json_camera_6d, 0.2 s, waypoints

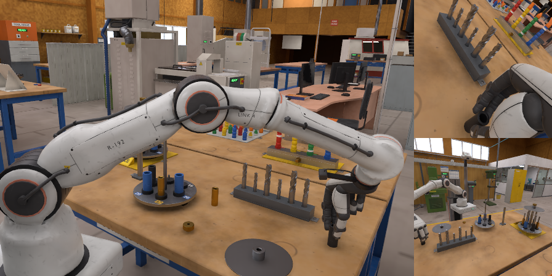R 354 249 919, -4 96 28, 6 -28 96, 18, tips 21 45 176, 33 84 178, 9 85 177, -14 57 86, -30 57 78. Base. Camera 539, 3 -96 -28
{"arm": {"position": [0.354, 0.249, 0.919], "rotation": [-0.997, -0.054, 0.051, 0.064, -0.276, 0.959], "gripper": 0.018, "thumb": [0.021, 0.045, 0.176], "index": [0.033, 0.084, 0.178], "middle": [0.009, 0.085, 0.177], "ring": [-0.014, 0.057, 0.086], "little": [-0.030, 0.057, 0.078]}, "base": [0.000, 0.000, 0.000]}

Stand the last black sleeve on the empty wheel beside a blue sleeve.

{"arm": {"position": [0.354, 0.248, 0.919], "rotation": [-0.997, -0.054, 0.050, 0.064, -0.275, 0.959], "gripper": 0.003, "thumb": [0.023, 0.057, 0.173], "index": [0.032, 0.078, 0.176], "middle": [0.009, 0.080, 0.175], "ring": [-0.014, 0.058, 0.082], "little": [-0.030, 0.058, 0.075]}, "base": [0.000, 0.000, 0.000]}
